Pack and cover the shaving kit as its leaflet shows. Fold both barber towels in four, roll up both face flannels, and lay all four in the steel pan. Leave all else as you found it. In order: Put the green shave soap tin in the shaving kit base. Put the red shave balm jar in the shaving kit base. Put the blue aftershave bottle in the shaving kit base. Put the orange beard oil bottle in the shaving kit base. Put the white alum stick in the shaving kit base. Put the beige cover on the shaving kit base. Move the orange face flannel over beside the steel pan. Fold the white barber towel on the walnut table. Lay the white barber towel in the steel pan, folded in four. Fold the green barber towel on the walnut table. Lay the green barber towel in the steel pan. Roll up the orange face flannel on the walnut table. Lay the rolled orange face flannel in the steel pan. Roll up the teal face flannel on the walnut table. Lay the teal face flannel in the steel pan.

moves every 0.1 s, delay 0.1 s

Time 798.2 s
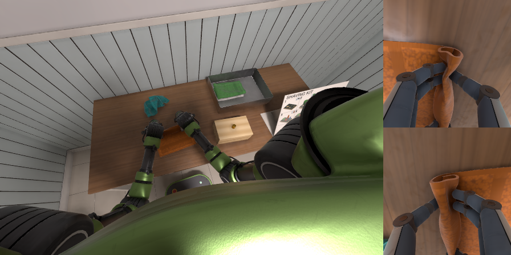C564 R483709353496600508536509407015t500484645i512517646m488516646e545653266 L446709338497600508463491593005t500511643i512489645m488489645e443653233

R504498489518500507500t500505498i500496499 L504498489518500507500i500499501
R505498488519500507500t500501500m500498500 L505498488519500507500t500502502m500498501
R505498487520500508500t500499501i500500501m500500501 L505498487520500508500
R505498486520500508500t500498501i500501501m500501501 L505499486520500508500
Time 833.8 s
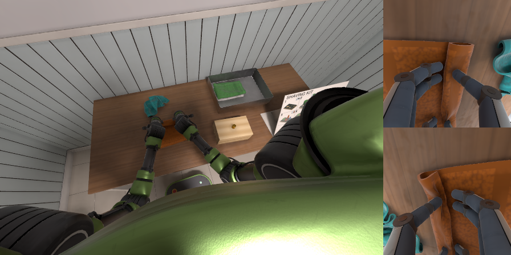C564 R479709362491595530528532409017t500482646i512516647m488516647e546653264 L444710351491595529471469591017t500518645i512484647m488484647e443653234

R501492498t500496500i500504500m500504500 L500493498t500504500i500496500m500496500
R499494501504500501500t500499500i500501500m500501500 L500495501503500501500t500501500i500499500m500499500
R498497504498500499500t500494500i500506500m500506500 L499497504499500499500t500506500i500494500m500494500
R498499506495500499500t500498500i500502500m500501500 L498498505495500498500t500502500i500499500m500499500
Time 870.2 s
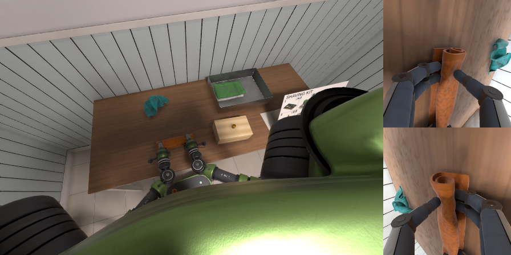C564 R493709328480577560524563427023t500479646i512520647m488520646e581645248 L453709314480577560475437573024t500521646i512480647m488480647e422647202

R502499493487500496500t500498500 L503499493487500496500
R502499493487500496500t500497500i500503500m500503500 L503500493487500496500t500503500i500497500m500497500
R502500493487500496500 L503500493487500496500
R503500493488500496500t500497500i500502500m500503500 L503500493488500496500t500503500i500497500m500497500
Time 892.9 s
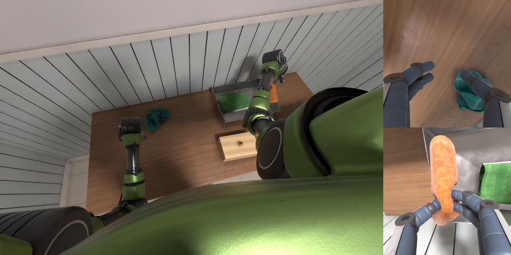C564 R626669406517598504404517478009t500488644i512514645m488514646e569630320 L424686328500600500439500579044t500531646i512470647m488469647e442653231

R492506497500500502500
R487509496500500503500
R482515494499500504500
R478518494499500505500
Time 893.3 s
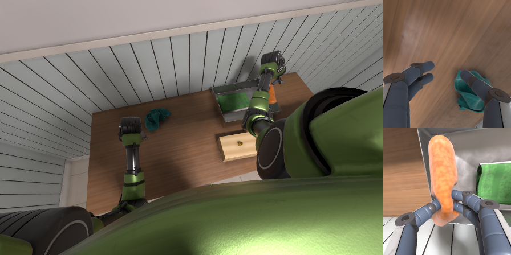C564 R623671406515599504404515478009t500488644i512514645m488514646e568631320 L424686328500600500439500579044t500531646i512470647m488469647e441653231

R476521493499500506500
R476522493499500506500
R480521494499500505500
R484522495499500504500
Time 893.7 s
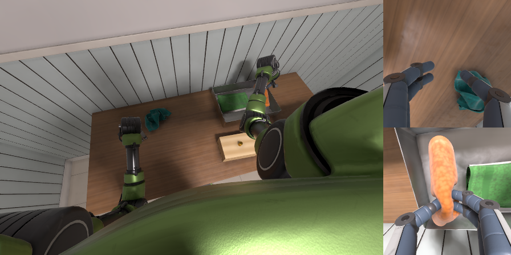C564 R616679404508600502403509478009t500488644i512514645m488514646e566633317 L424686328500600500439500579044t500531646i512470647m488469647e442653231

R489522496
R495522497500500500500
R500521499500501498500
R503520500501500497500
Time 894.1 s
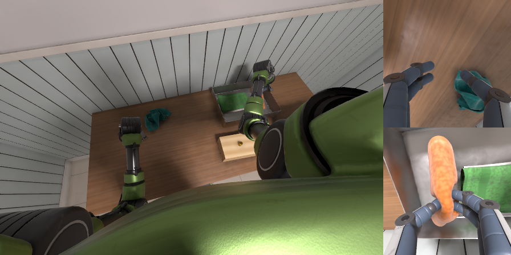C564 R613686403507600501403507478009t500488644i512514646m488515646e565634316 L424686328500600500439500579044t500531646i512470647m488469647e442653231

R506519500501500496500
R508518500502500496500
R510516501502500495500
R511515501502500495500
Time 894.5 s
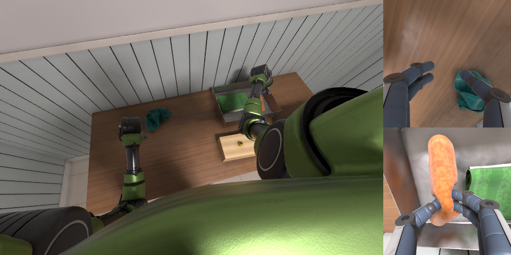C564 R615692404510599502403511478009t500488644i512514646m488514646e565634316 L424686328500600500439500579044t500531646i512470647m488469647e442653231

R511514502501500494500
R511514502501500494500
R510513501501500495500
R509511501502500495500
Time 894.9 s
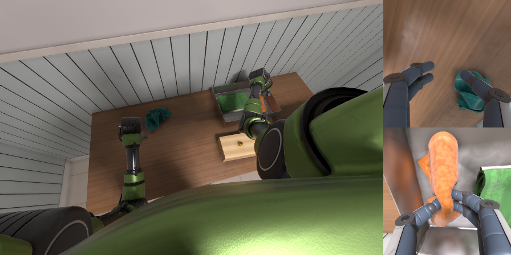C564 R620697405517599503404517478009t500488644i512514645m488514646e566633318 L424686328500600500439500579044t500531646i512470647m488469647e442653231

R507508500
hold
R502501499m500495499
hold
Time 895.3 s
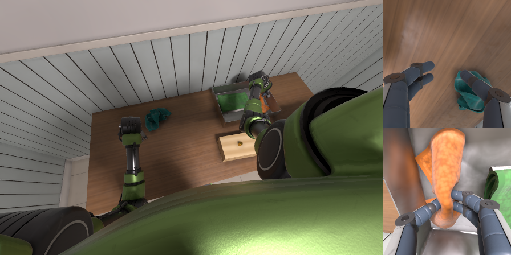C564 R621700405520598505405520478009t500487644i512514645m488514646e566633318 L424686328500600500439500579044t500531646i512470647m488469647e442653231

R500499499500500499500
Rt500506498m500495498
hold
hold
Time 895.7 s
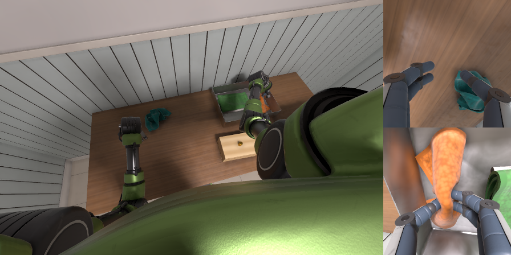C564 R622700405520598505405521478009t500487645i512514645m488514646e566633318 L424686328500600500439500579044t500531646i512470647m488469647e442653231

hold
R499497498
R498495498501501499500
R497490498501501497500
R495485498501500494500
R494479497502500492500
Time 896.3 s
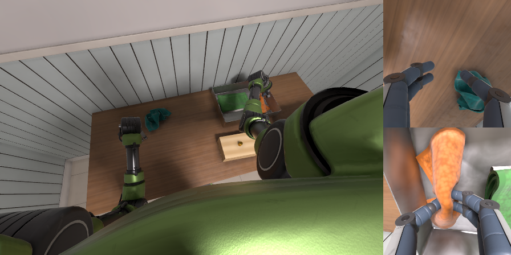C564 R621698405522597505405522479009t500487645i512514645m488514646e565634317 L424686328500600500439500579044t500531646i512470647m488469647e441653231

R493475497502500490500
R493472497503500489500
R492472497503500488500
R493473497503500487500
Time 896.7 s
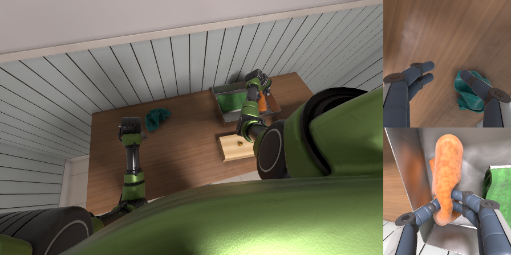C564 R620691405532594507408533479009t500487645i512514645m488514646e561637313 L424686328500600500439500579044t500531646i512470647m488469647e442653231

R494476497503500486500m500495499
R494480498504500484500
R495484497504500483500
R496487498504500482500t500507497
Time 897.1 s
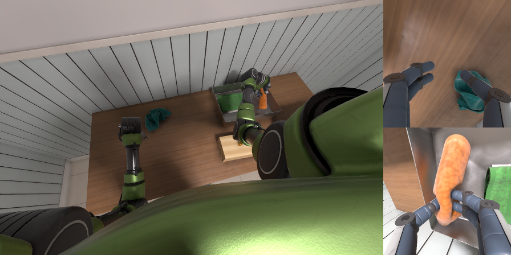C564 R618684405544589510413545480009t500487645i512514645m488513646e559639311 L424686328500600500439500579044t500531646i512470647m488469647e442653231

R497488498504500481500i500495499
R497490498505500481500
R497491498505500481500
R498491498505501481500
